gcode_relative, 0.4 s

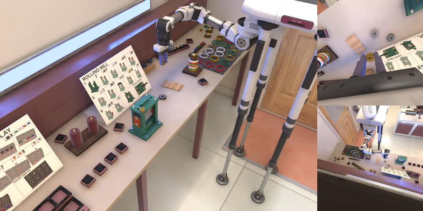R 579 343 236, -1 -1 -100, 20 98 -1, 23. Base. Camera -190 1481 1110, 43 -61 -66, -82 -58 0

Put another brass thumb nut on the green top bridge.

G91 G1 X-20.3 Y94.2 Z-0.9 A0.1 B0.1 C26.9 S0.4
